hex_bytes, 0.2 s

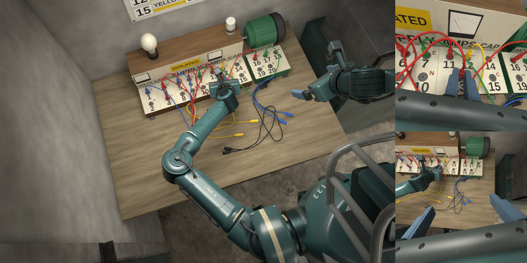R 257 791 416, -24 84 49, 84 -7 54, 110. L 11 1110 607, -8 65 76, 99 -1 11, 11. Base. Camera 2051, -7 94 33, 100 8 0

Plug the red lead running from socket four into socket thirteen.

8008008008008008000007E580181A800800800FFB800800800
